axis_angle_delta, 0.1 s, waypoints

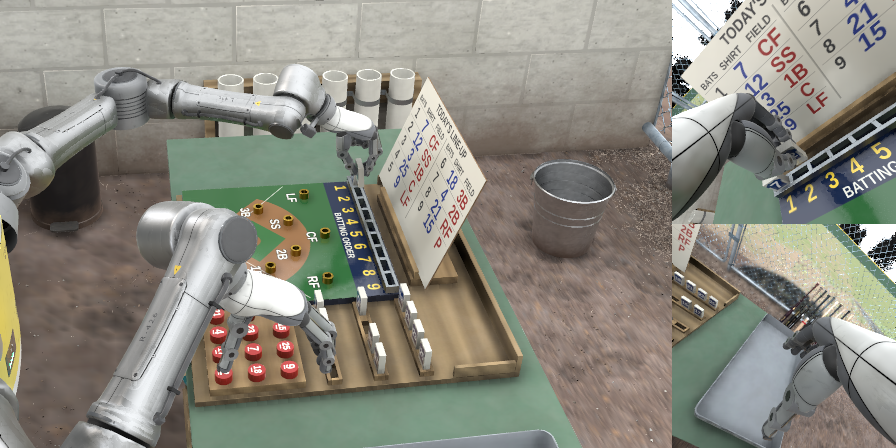R 494 -301 1190, 0 0 -100, 100 0 0, 104, tips 9 -10 133, 25 112 135, 7 113 135, -11 113 131. L 779 476 969, 14 7 -99, -99 1 -14, 7, tips 17 -39 134, 26 -61 136, 6 -62 135, -11 -47 60. Base. Camera 363 -1216 2039, 18 80 -57, 98 -18 5

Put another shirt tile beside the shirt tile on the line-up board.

right position: 0.0 -0.1 0.0
left position: 0.4 2.5 -1.4; rotation: 0.39 -0.85 0.36 0.7; gripper: 0.0; thumb: 0.1 -2.2 -0.8; index: -0.3 1.2 -0.5; middle: -0.1 0.8 -0.4; ring: 0.0 0.1 0.0
base: 0.0 0.0 0.0
